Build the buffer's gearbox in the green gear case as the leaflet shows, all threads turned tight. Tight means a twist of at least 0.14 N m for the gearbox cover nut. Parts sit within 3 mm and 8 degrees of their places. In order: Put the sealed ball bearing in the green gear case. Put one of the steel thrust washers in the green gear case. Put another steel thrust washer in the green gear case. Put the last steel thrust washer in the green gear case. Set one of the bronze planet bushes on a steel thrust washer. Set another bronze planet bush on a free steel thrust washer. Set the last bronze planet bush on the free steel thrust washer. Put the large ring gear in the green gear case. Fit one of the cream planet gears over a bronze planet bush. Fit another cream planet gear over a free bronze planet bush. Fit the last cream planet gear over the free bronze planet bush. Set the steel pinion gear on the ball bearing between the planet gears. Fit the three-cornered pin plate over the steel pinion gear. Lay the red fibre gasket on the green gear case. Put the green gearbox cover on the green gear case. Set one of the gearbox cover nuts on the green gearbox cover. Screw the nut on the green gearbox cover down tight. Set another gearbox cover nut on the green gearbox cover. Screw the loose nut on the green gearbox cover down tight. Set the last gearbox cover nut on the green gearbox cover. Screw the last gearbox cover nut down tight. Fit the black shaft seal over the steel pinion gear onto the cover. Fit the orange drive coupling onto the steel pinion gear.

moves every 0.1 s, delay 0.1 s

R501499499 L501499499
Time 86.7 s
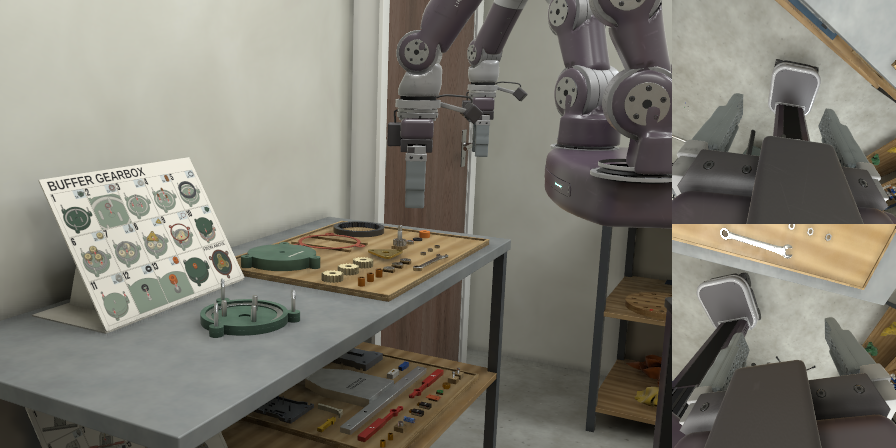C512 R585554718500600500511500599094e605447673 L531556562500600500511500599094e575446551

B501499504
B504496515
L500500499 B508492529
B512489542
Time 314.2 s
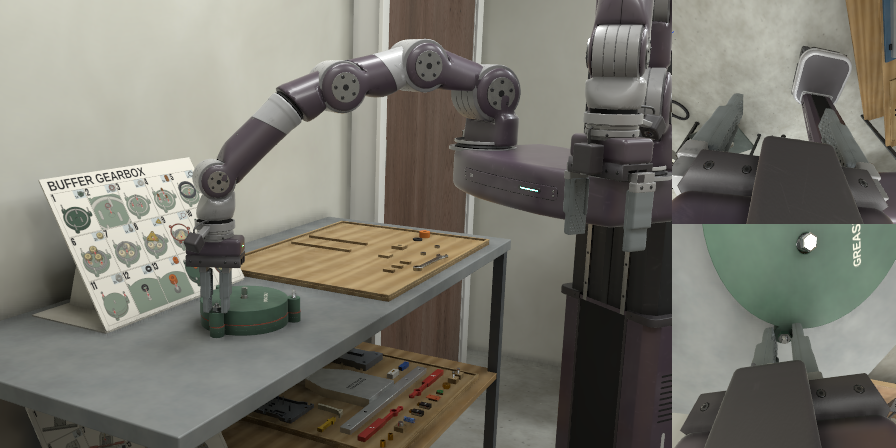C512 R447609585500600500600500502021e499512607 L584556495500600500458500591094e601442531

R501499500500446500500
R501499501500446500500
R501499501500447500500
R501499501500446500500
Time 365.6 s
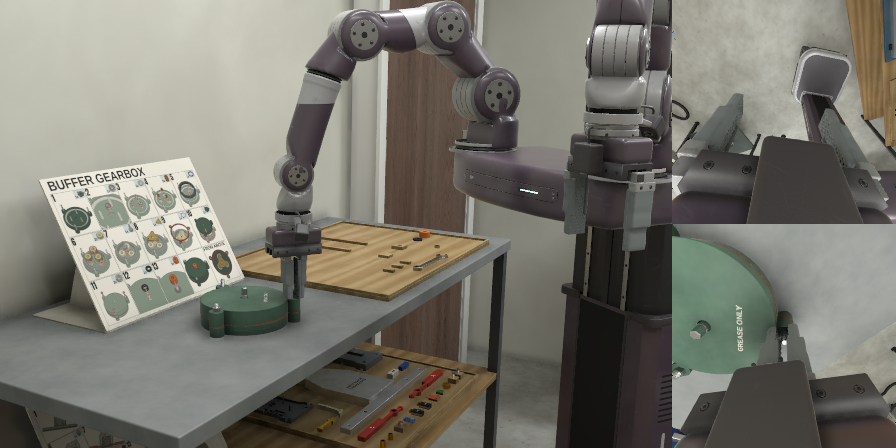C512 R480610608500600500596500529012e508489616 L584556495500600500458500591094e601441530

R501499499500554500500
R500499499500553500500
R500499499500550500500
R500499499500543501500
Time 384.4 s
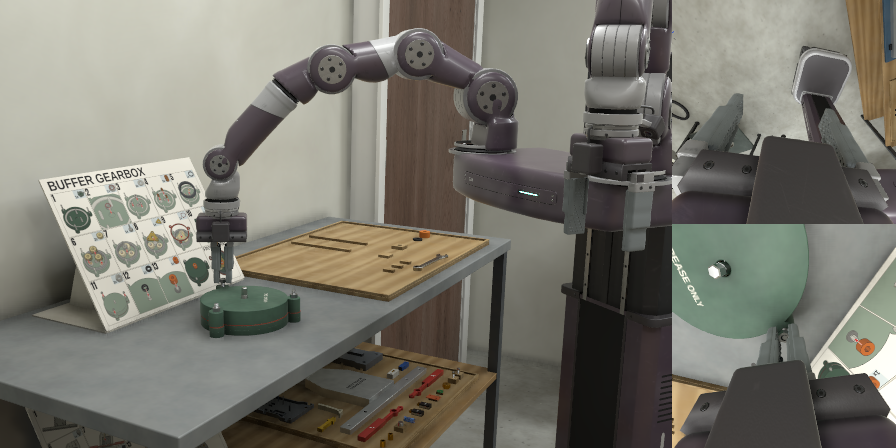C512 R444608625500600500400500493012e497504629 L583556495500600500458500591094e601442531

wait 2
R501500500
R501501500
R501501500
R501501500500504500500
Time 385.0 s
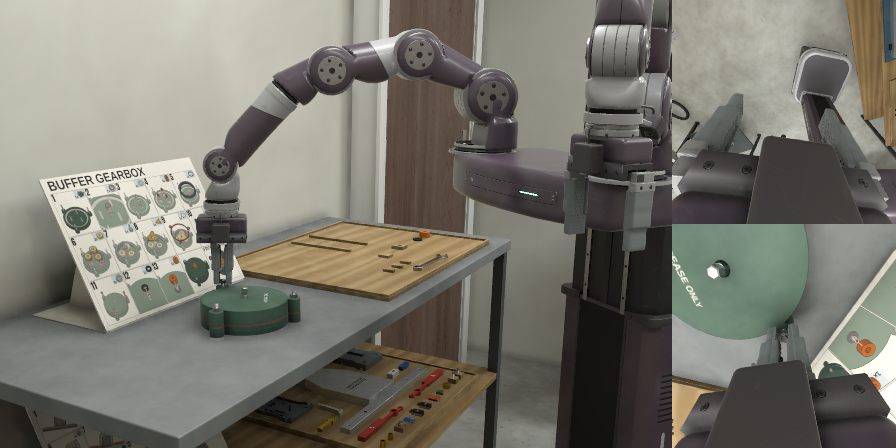C512 R444608625500600500400500493012e497505629 L584556495500600500458500591094e601442531

R501500500500523500500
R501500500500543500500
R501500500500552500500
R501500500500555500500
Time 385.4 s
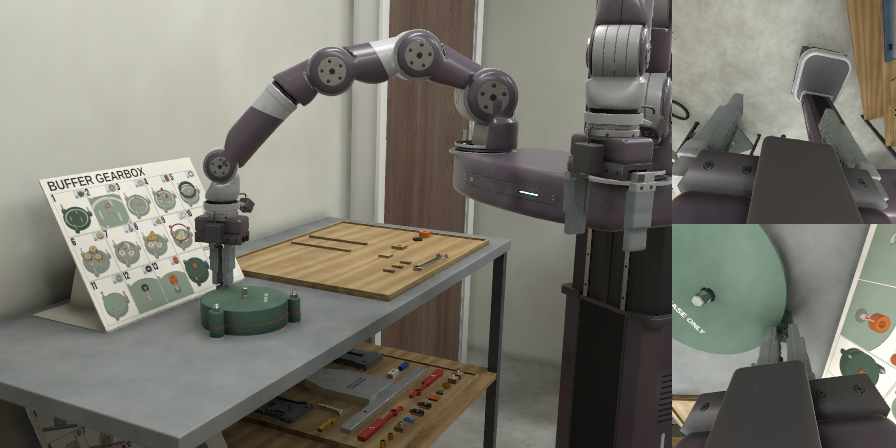C512 R444608625500600500407500537012e497505629 L584556495500600500458500591094e601442531

R501500500500554500500
R501500499500555500500
R501500499500555500500
R501500499500554500500
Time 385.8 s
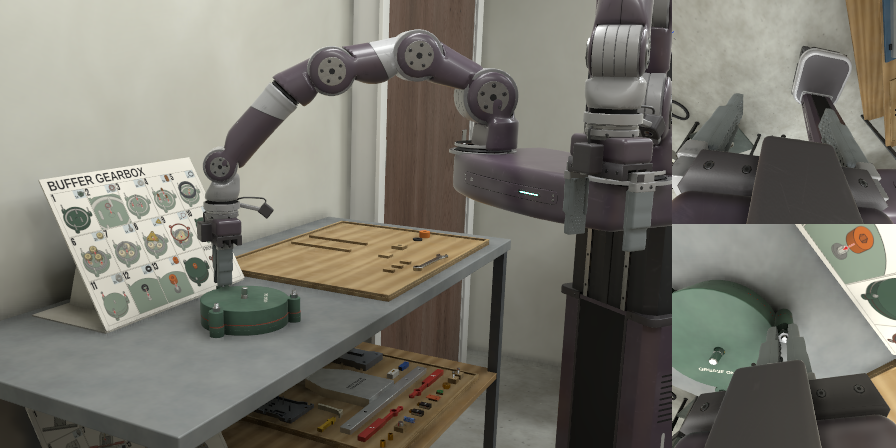C512 R444608625500600500476500597012e497505629 L584556495500600500458500591094e601442531

R501500499500554500500
R501500499500554500500
R501500499500554501500
R501500499500554501500
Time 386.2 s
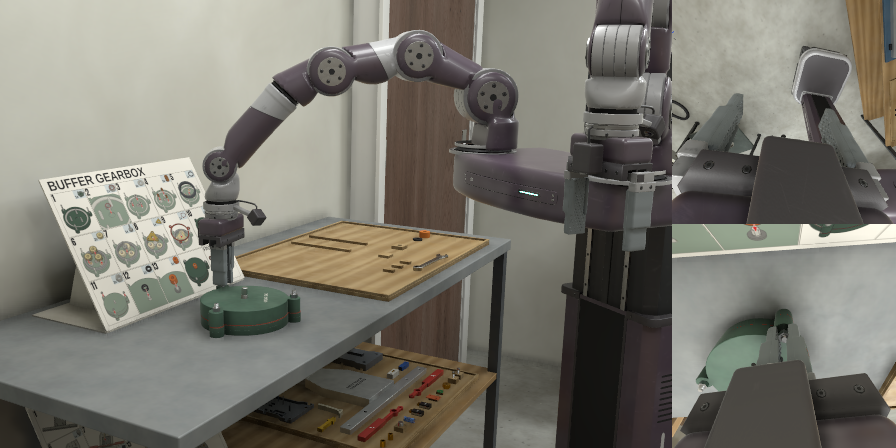C512 R444608625500600500547500588012e496505629 L584556495500600500458500591094e601442531

R500500499500554500500
R500500499499555500500
R500500499500554501500
R500500499500554501500
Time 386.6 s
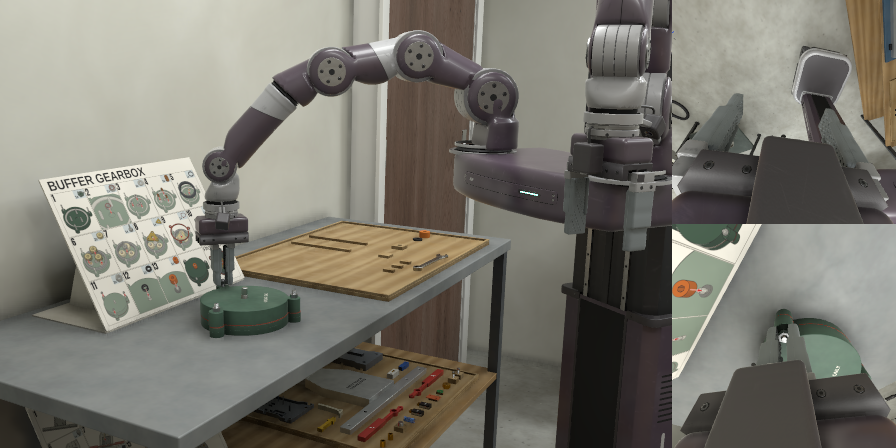C512 R444608625500600500597500524012e496506629 L584556495500600500458500591094e601442531

R500500499499554501500
R500500500500555501500
R500500500500554500500
R500500500500551500500
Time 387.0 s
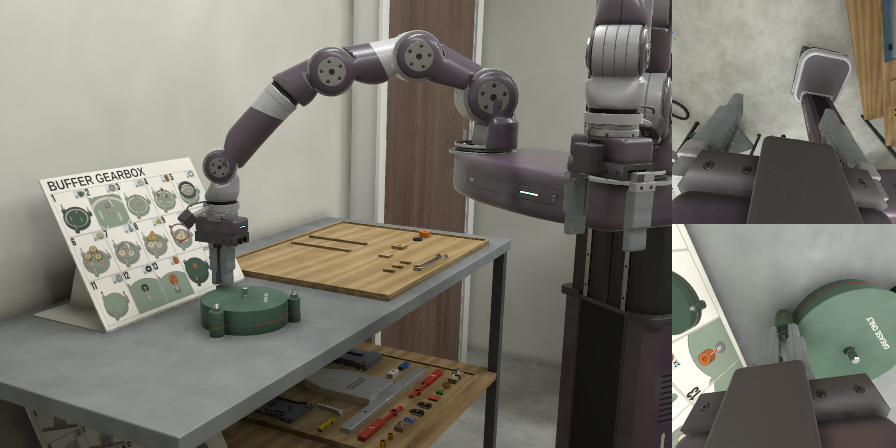C512 R444608625500600500576500435012e496506629 L584556495500600500458500591094e601442530

R500500500500535501500
R500500500500518501500
R500500500500509500500
R500500500500506501510
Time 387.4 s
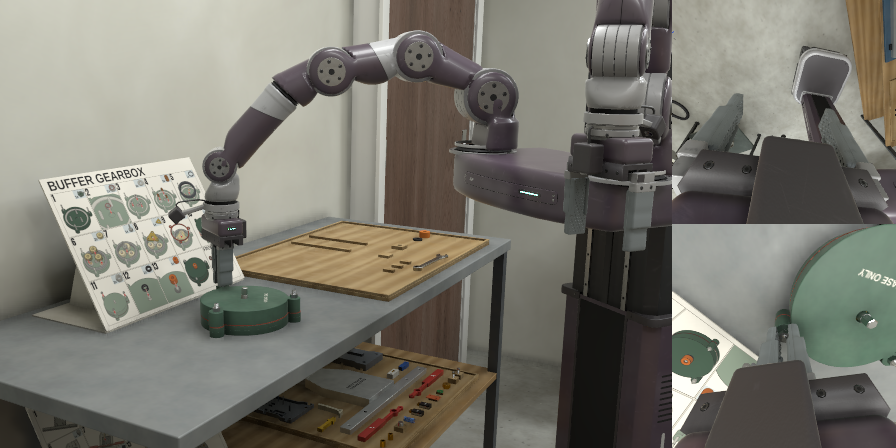C512 R444608625500600500548500412012e496506629 L584556495500600500458500591094e601442530

R500500500500506501509
R500499500500504500500
R501499500500502500500
hold
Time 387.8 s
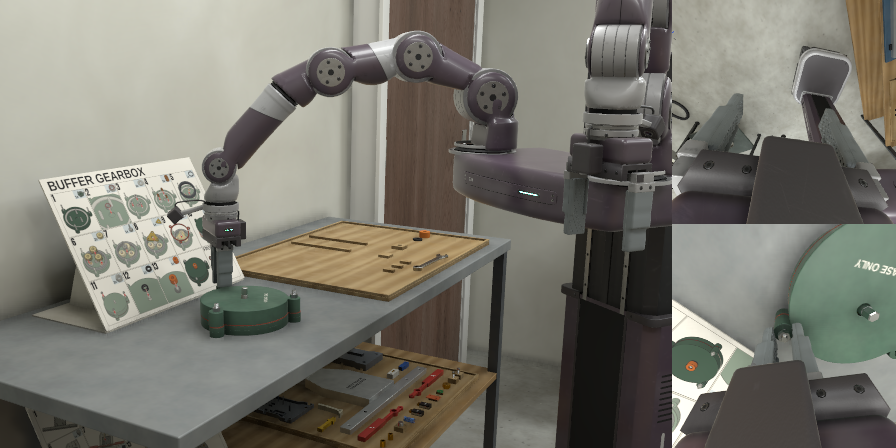C512 R444609625500600500542500409021e496506629 L583556495500600500458500591094e601442531

hold
hold
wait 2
R501498500500477500500
R501498500500454500500
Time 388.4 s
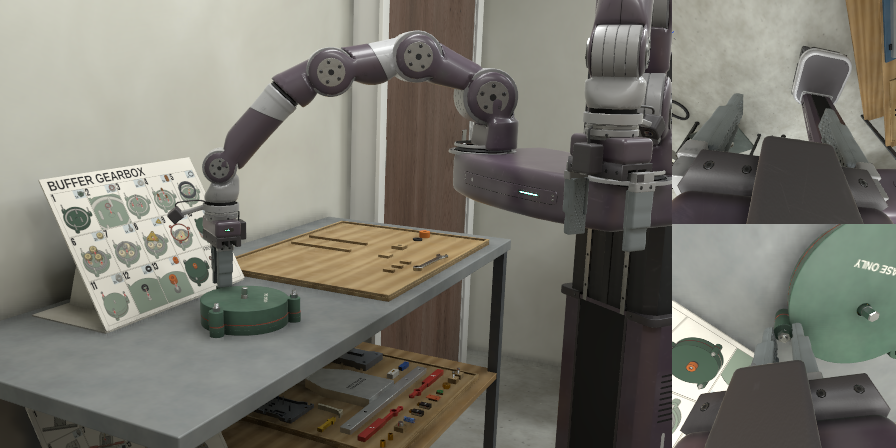C512 R444609625500600500547500412021e496506629 L584556495500600500458500591094e601442531

R501499500500447500500
R501499500499447500500
R501499500499446500500
R501499500500447500500
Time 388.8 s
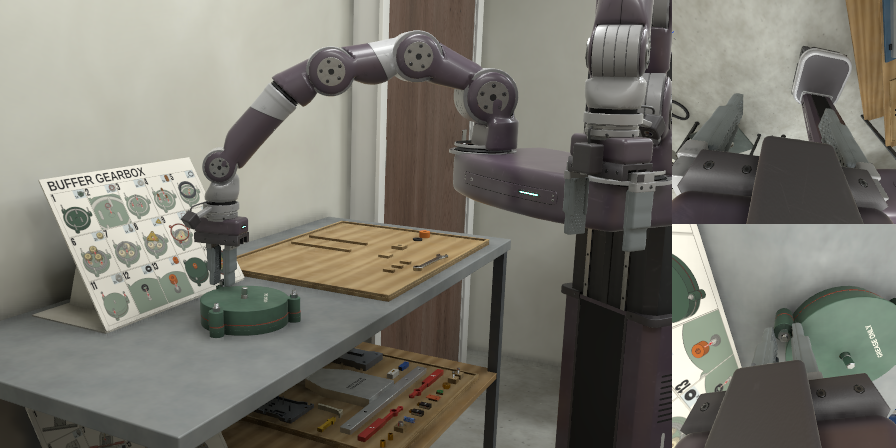C512 R444609625500600500596500473021e496505629 L584556495500600500458500591094e601442531

R501499500500446500500
R502499500500447500500
R501499501500447500500
R501499501500446500500
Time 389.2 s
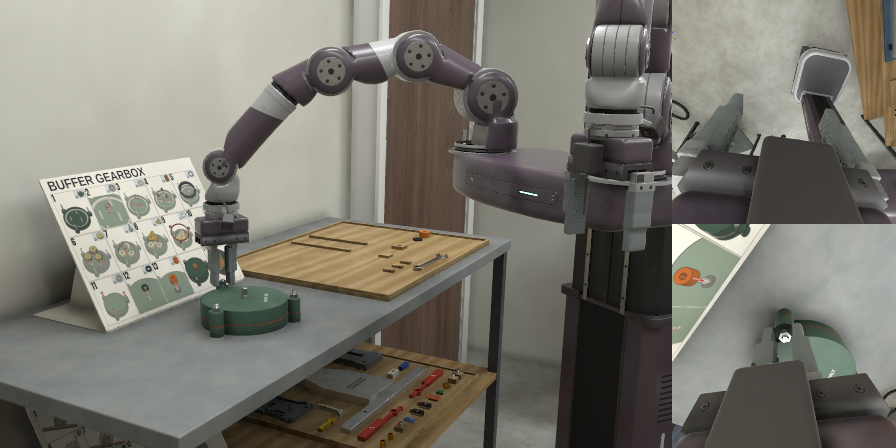C512 R444609625500600500585500552021e496505629 L584556495500600500458500591094e601442531

R501499500500446500500
R501499500500447500500
R501499500500446500500
R501499501500446500500
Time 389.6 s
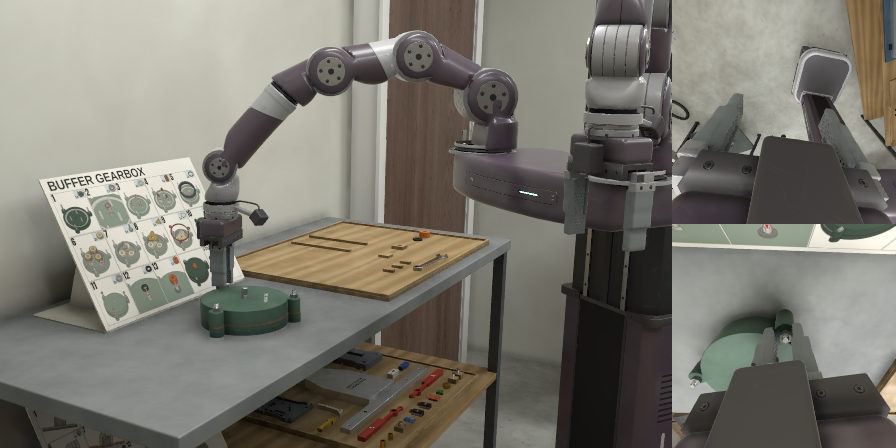C512 R444609625500600500509500600021e496505629 L584556495500600500458500591094e601442531

R501499501500446500500
R501499500500446500500
R501499500500446500500
R501499500500446500500
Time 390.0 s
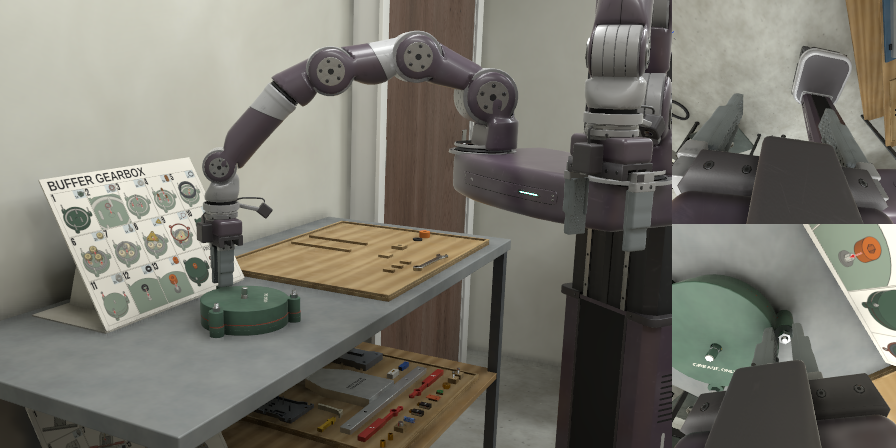C512 R444609625500600500433500574021e496505629 L584556495500600500458500591094e601442531

R501499500500446500500
R501499500500450500486
R501499500500467501500
R501499501500489501500
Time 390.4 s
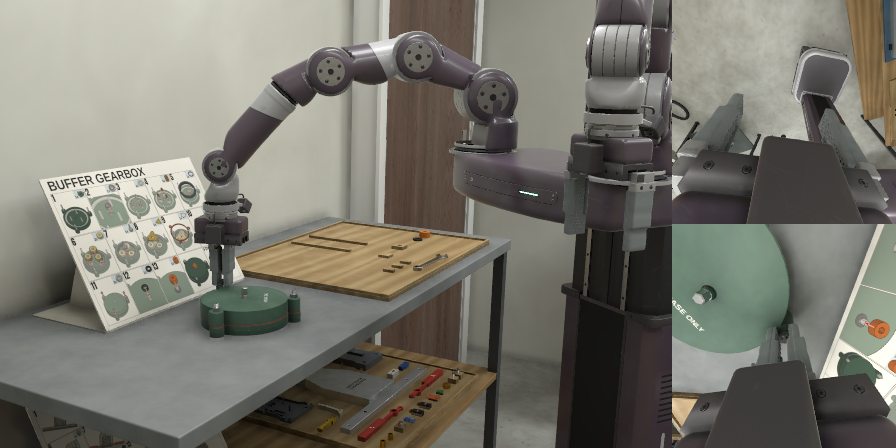C512 R444609625500600500402500517012e496505629 L584556495500600500458500591094e601442531

R501499501500518500500
R501499501500543500500
R501499501500553500500
R501499501500553500500
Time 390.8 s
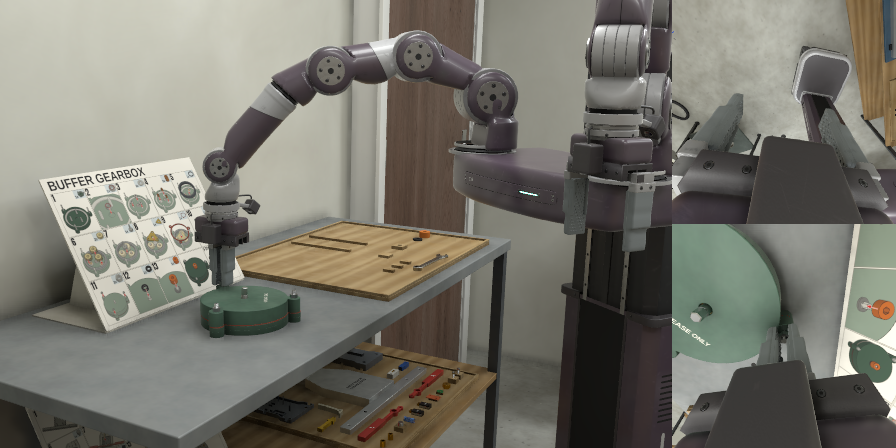C512 R444609625500600500420500560012e496505629 L584556495500600500458500591094e601442531

R501499500500554500500
R501499500500555500500
R502499500500555500500
R502499500500555500500
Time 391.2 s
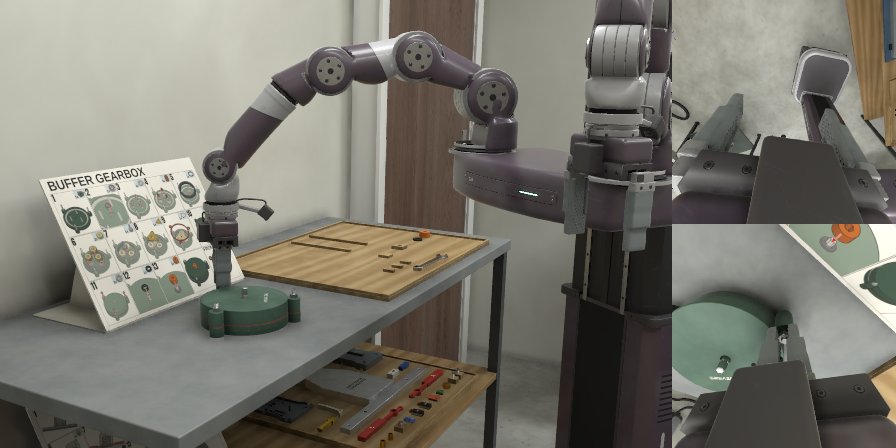C512 R444609625499600500481500598012e496505629 L584556495500600500458500591094e601442531

R502499500500554500500
R502499500500554500500
R502499499500554500500
R502499499500554500500
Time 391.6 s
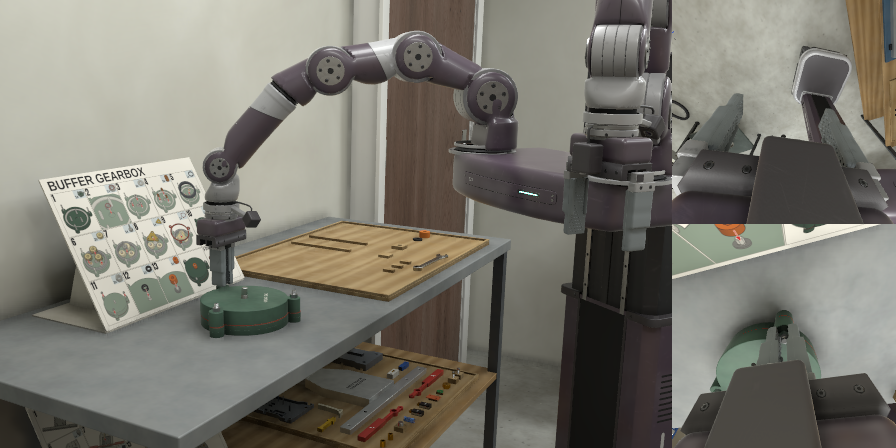C512 R444609625499600500561500580012e496505629 L584556495500600500458500591094e601442531

R501499499500554500500
R501499499500554500500
R501499499500554500500
R501499499499554500500
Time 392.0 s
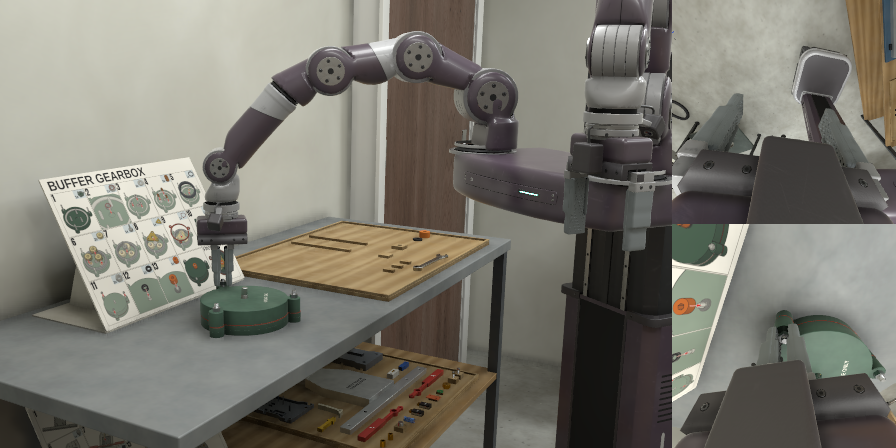C512 R444609626500600500600500498012e496505629 L584556495500600500458500591094e601442531

R501499499500554501500
R500499499500553501500
R500499499500549500500
R500499499500543500500
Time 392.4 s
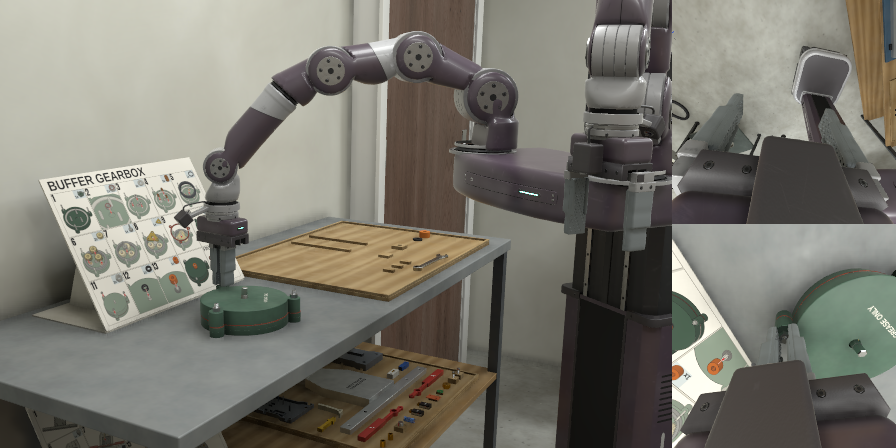C512 R444609625500600500574500433012e496505629 L584556495500600500458500591094e601442531

R500499499500529501500
R500499499500514501510
R500499499500507501509
R500499499500504501500
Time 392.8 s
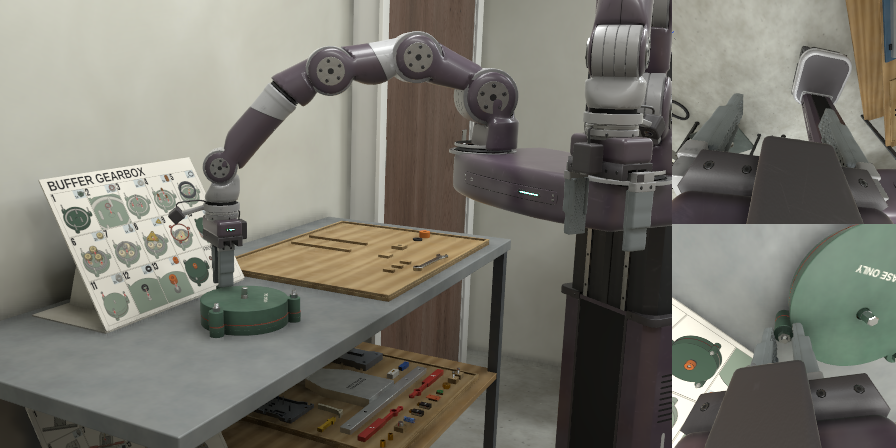C512 R444609625500600500544500410022e496505629 L584556495500600500458500591094e601442531

hold
hold
R501499501
hold
hold
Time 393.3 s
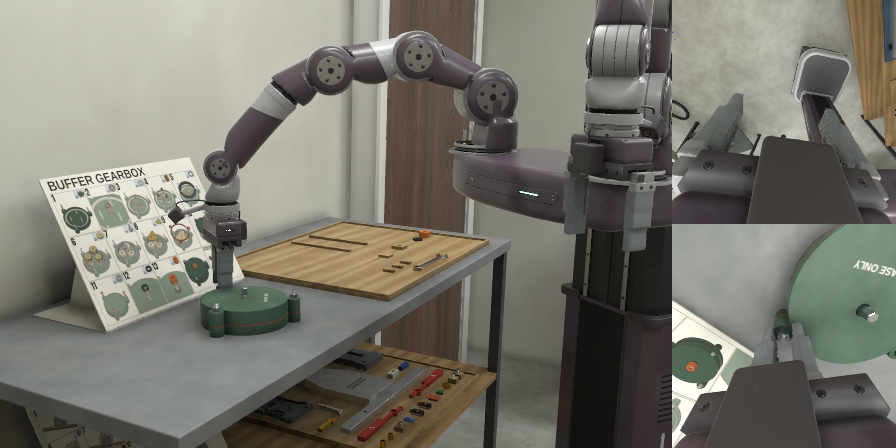C512 R444609625499600500542500409021e496505629 L584556495500600500458500591094e601442531

hold
R501499500500477500500
R501499500500454500500
R501499500500447500500e502504501 Le500499500
R501499500500447500500
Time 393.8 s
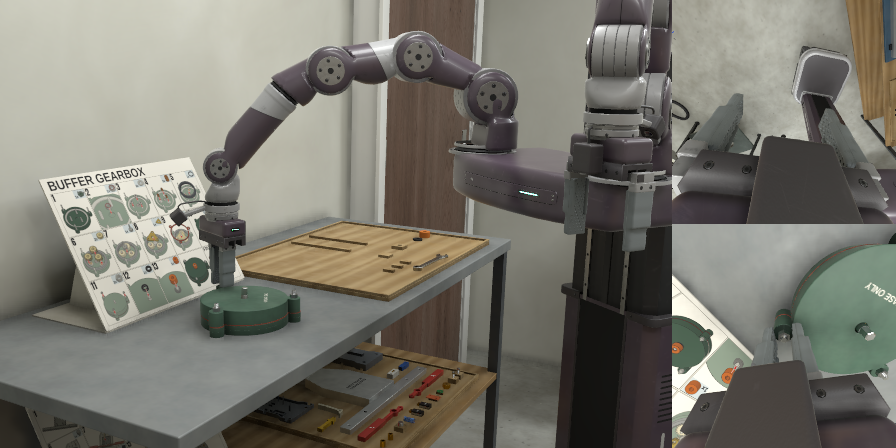C512 R444609625499600500571501429021e496505629 L584556495500600500458500591094e601442531

R501499500500446500500
R502499500500446499500
R501499501500447499500
R501499501500446500500
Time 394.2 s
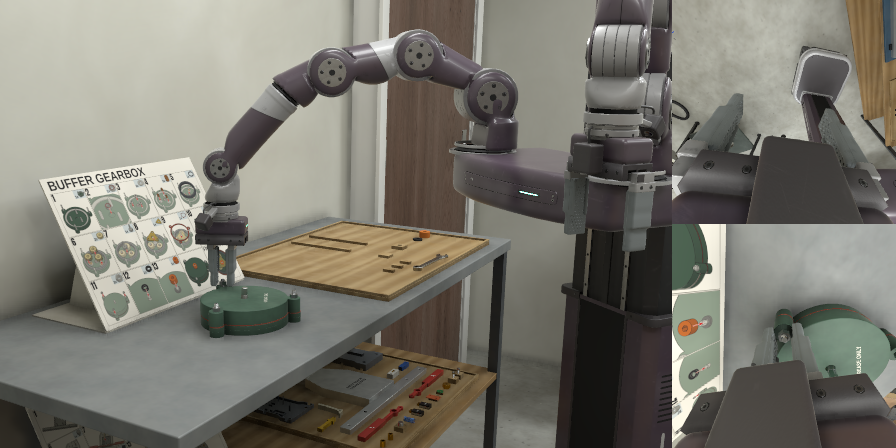C512 R444609625500600500599500514021e497506629 L584556495500600500458500591094e601442531

R501499500499447500500
R501499500499447500500
R501499500500446500500
R501499500500446500500
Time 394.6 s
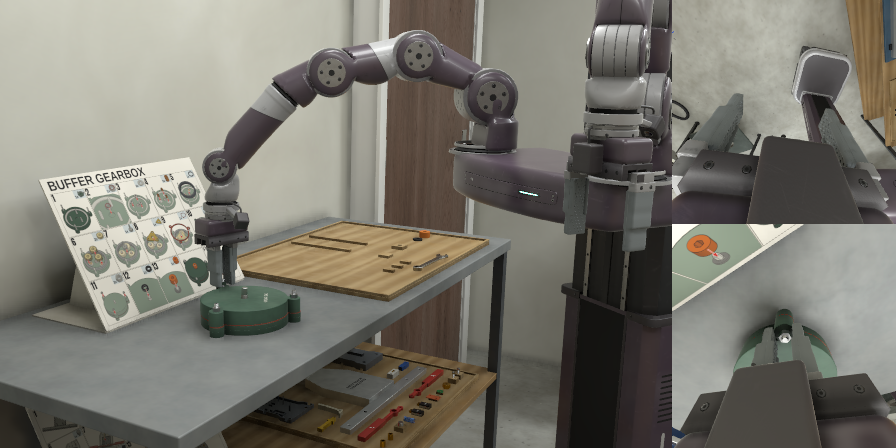C512 R444609625500600499557501582021e497506629 L584556495500600500458500591094e601442531

R501499500500447500500
R501499501500446501500
R501499500500447501500
R501499500500446500500
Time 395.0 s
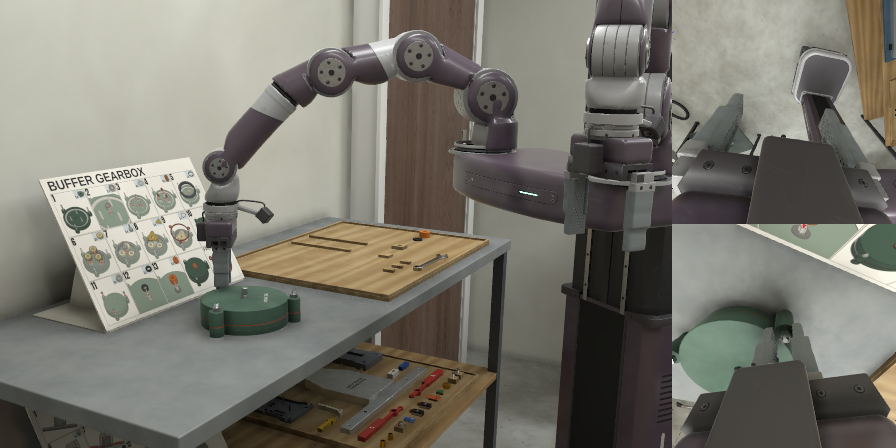C512 R444609625499600500479500598021e497505629 L584556495500600500458500591094e601442531

R501499500500445500500
R501499500500446500500
R501499500500446500500
R501499501500450500486
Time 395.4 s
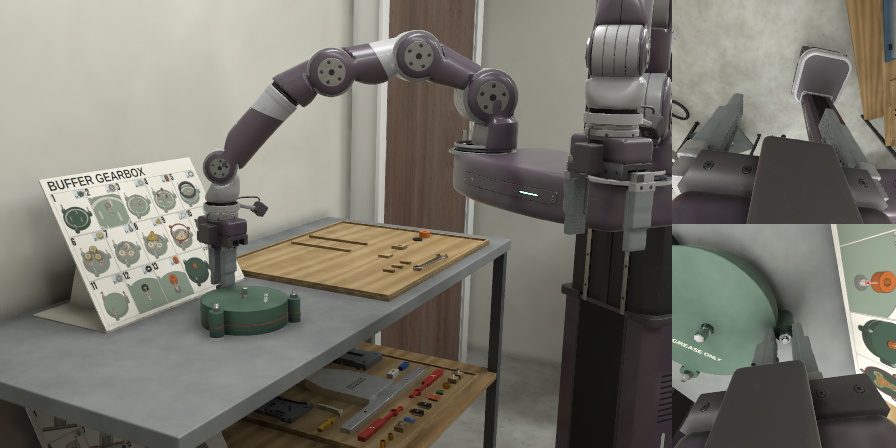C512 R444609625500600500419500558021e496506629 L584556495500600500458500591094e601442531

R501499501500467500500
hold
R501499500500518501500
R501499500500543500500
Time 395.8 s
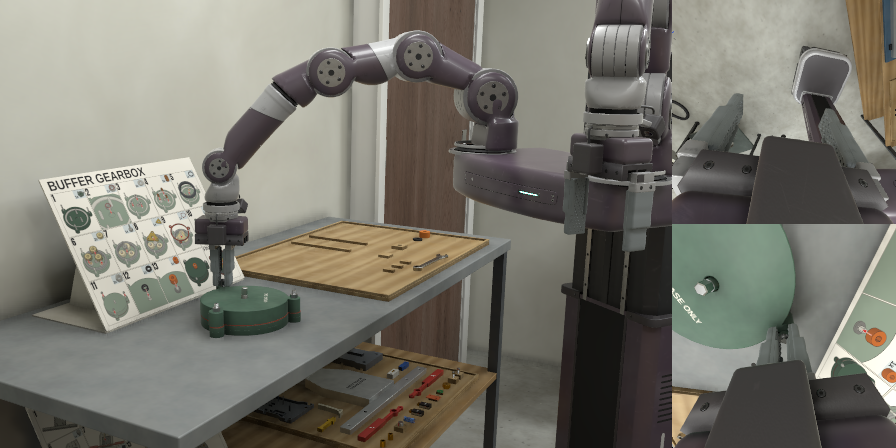C512 R444609625500600500401500512012e496506630 L584556495500600500458500591094e601442531

R501499500500553500500
R501499500500554500500
R501499500500554500500
R501499500500555500500
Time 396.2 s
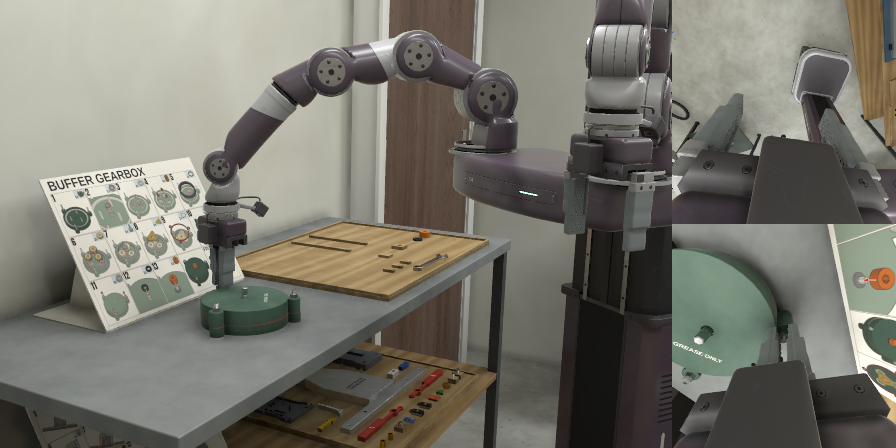C512 R444609625500600500434500575012e496506630 L584556495500600500458500591094e601442531

R501499500500554500500
R501499500500554500500
R501499500500554500500
R501499499500554500500
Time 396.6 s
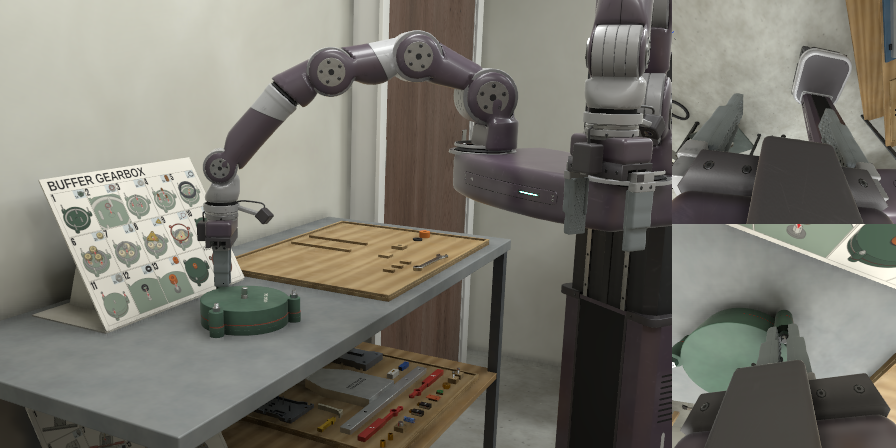C512 R444609625499600500513500599012e496506629 L584556495500600500458500591094e601442531

R501499499500554500500
R501499499500554500500
R501499499500555500500
R501499499500555500500
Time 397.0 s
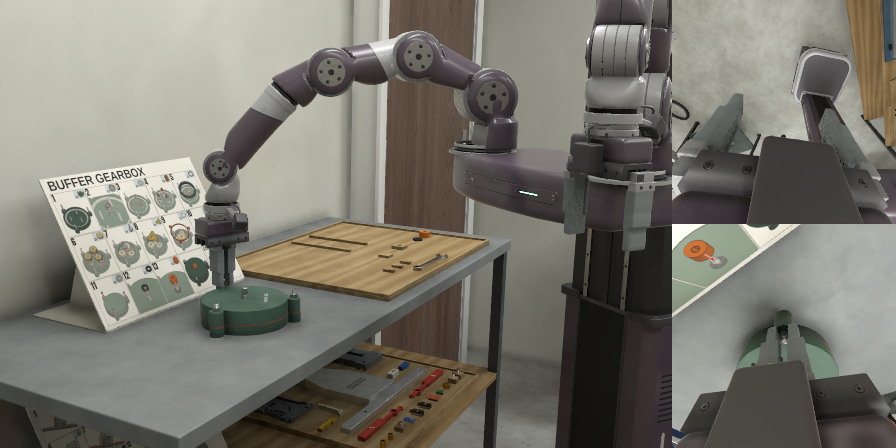C512 R444609625500600500587500548012e496506629 L584556495500600500458500591094e601442531

R501499499500554500500
R501499499500555500500
R501499499500555500500
R501499499500553501500
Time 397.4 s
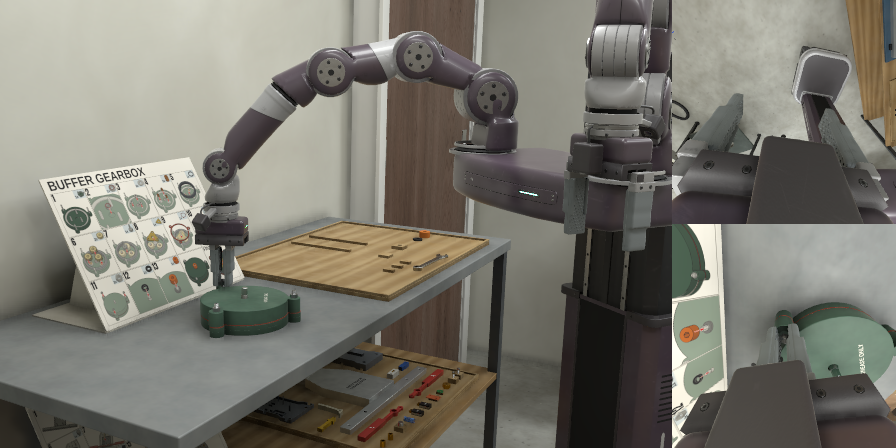C512 R444609625500600500597500477012e496506629 L584556495500600500458500591094e601442530

R501499499500549501500
R500499499500543500500
R500499499500528500500
R500499499500514501510
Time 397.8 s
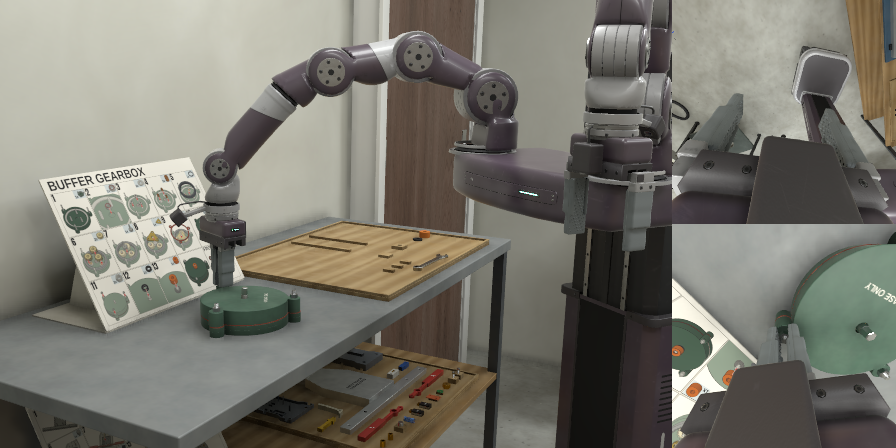C512 R444609625500600500552500415012e496506629 L584556495500600500458500591094e601442530

R500499499500507501509
R501499499500505500500
R501499500
hold
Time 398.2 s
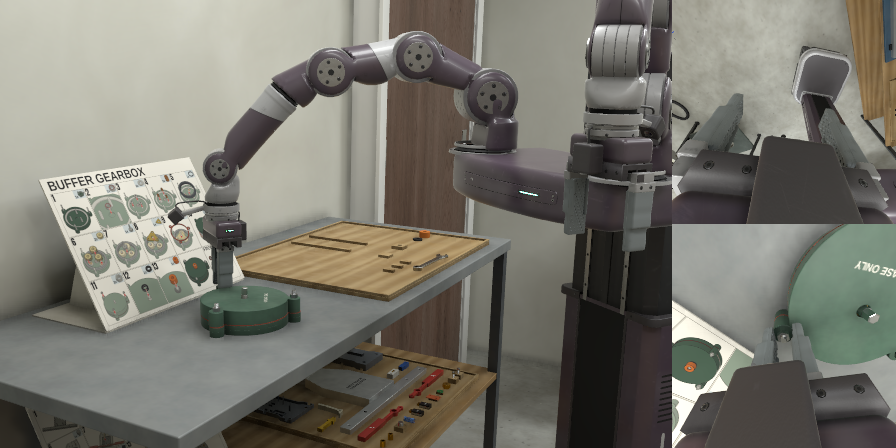C512 R444609625500600500542500409021e496506629 L584556495500600500458500591094e601442531

hold
hold
hold
R501499500500477500500
R501499500500454500500
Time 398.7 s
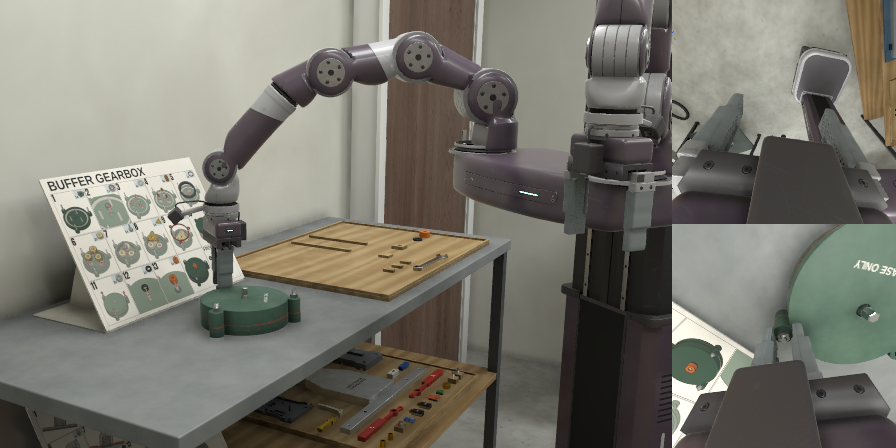C512 R444609625500600500555500416021e496506629 L584556495500600500458500591094e601442531

R501499501499447500500
R501498501499446500500
R501499500500446500500
R501499500500446501500
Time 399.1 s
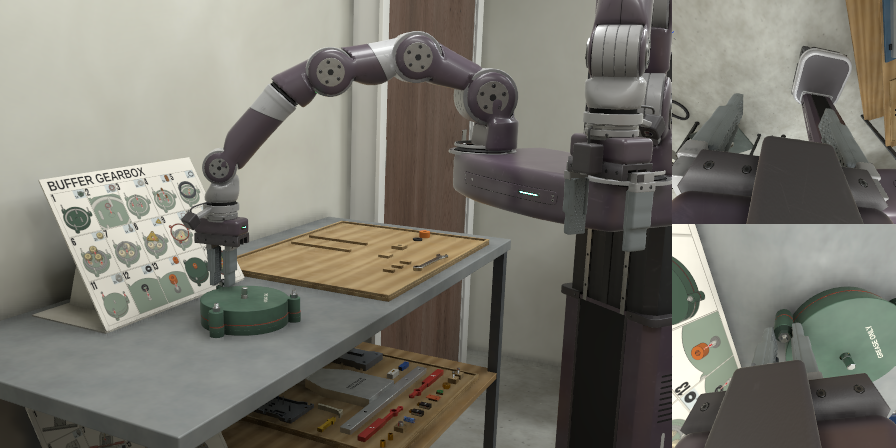C512 R444609625500600500599500483021e496506629 L584556495500600500458500591094e601442531

R501499500500446500500
R501499500500446500500
R501499500500447500500
R502499501500446500500
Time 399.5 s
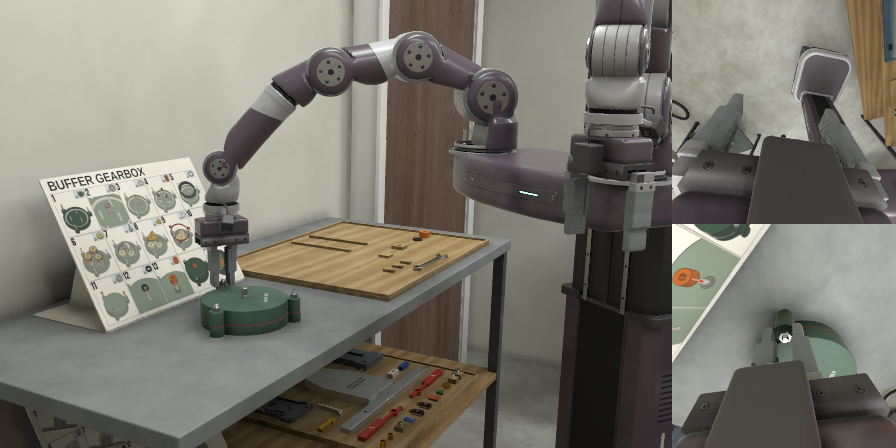C512 R444609625499600500585501552021e496506629 L584556495500600500458500591094e601442531

R501499500500446500500
R501499500500446500500
R501499500500446500500
R501499500500446500500
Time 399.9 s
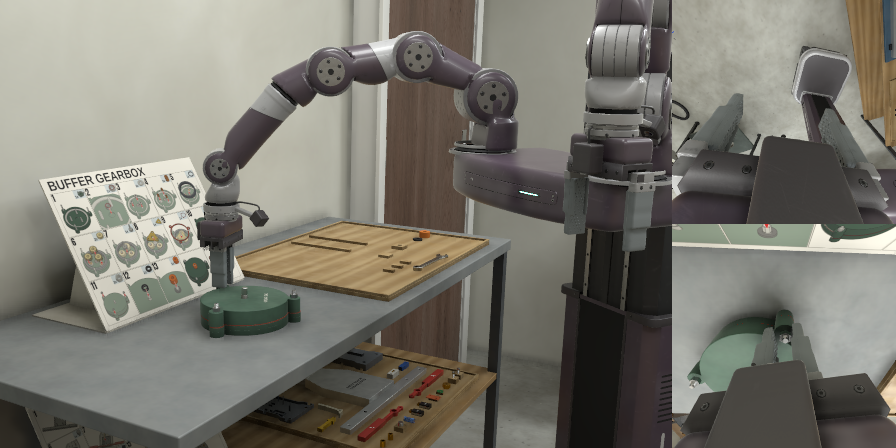C512 R444609625499600500518500598021e496505629 L584556495500600500458500591094e601442531

R501499501500447500500
R501499501500446500500
R501499500500446500500
R501499500500446500500
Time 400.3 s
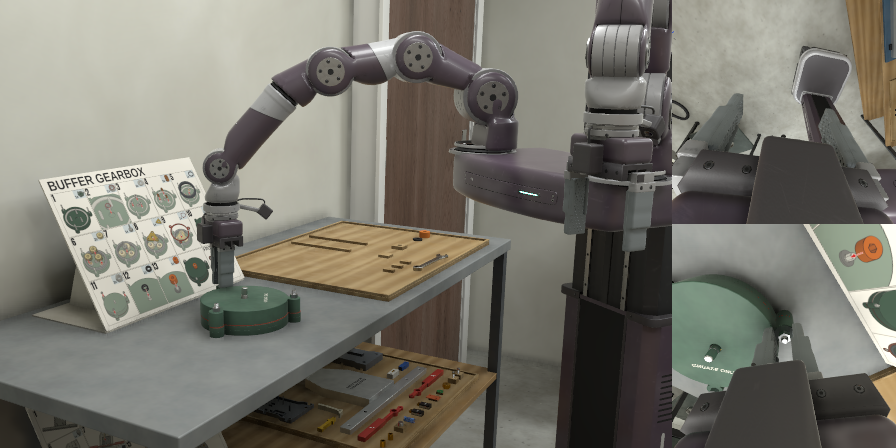C512 R444609625500600500440500580021e496505629 L584556495500600500458500591094e601442531

R501499500500447500500
R501499500500450500486
R501499500500467501500
R501499500500488501500
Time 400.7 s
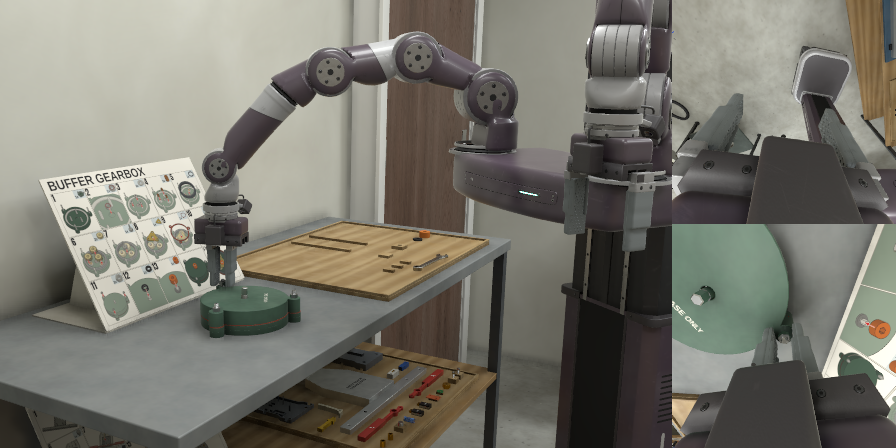C512 R444609625500600500401500517013e496506629 L584556495500600500458500591094e601442531

R501499501500518500500
R501499501500543500500
R501499501500553500500
R501499500500554500500
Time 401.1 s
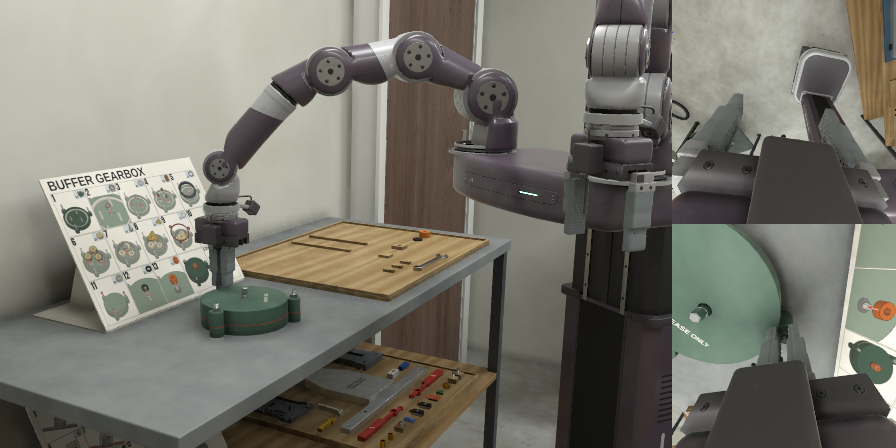C512 R444609625499600500414500551012e496505629 L584556495500600500458500591094e601442531

R502499500500555500500
R502499500500554500500
R502499500500554500500
R502499500500555500500
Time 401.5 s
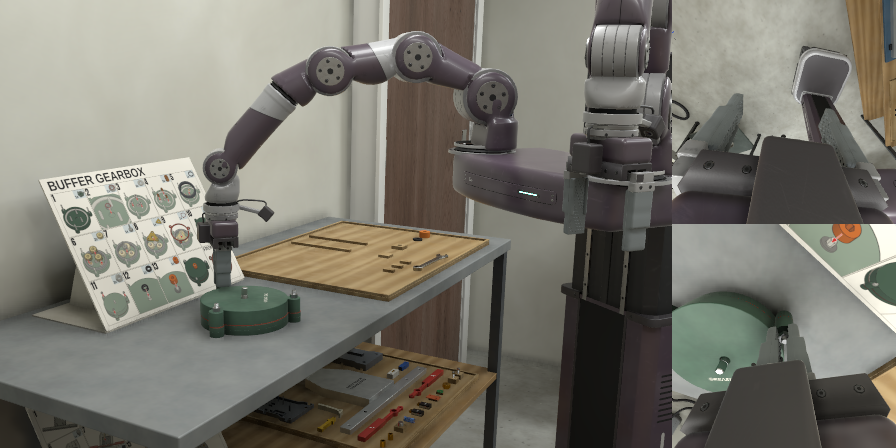C512 R444609625499600500492500600012e496505629 L583556495500600500458500591094e601442531

R502499500499554500500
R502499499499554500500e502505500 Le499499499
R502499499500554500500
R502499499500554500500
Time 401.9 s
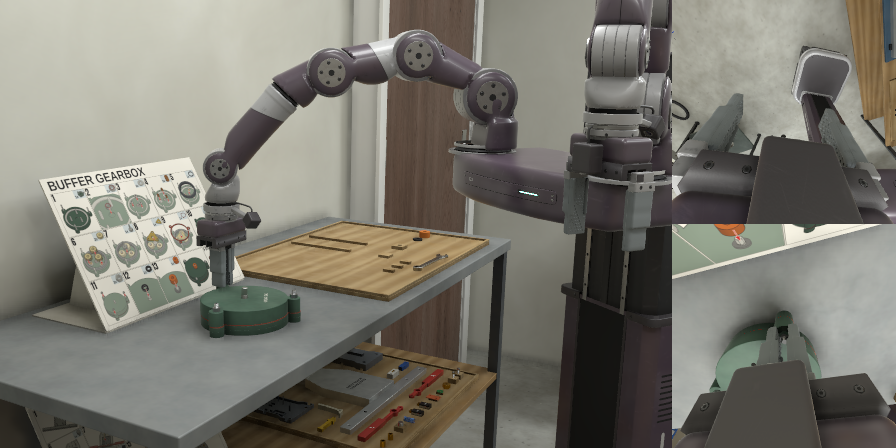C512 R444609625499600500568500573012e497506629 L584556495500600500458500591094e601441530

R502499499499555500500
R502499499499555500500
R501499499499554500500
R501499499500554500500
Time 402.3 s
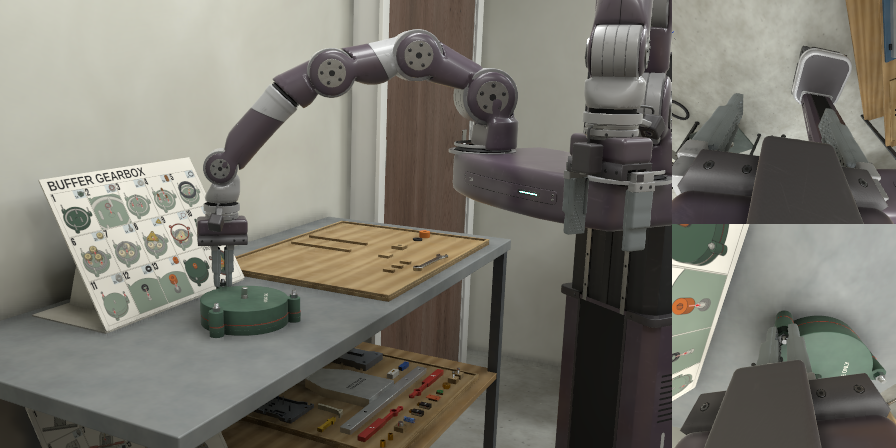C512 R444609626500600500600500499012e497506630 L584556495500600500458500591094e601441530

R501499499500555500500
R501499498500554500500
R500499499500550500500
R500499499499543500500
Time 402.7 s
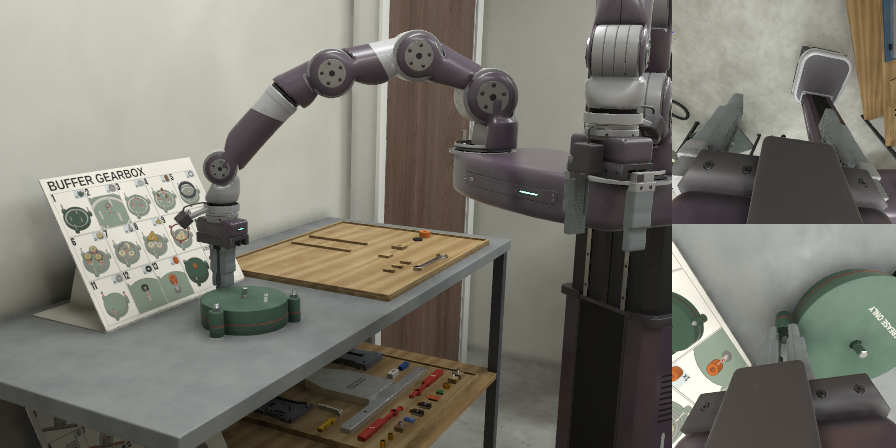C512 R444609625500600500568500427012e497506629 L584556495500600500458500591094e601441530

R500499499500528501500
R500499499500513501510
R500499499500507500509
R500499499500504500500
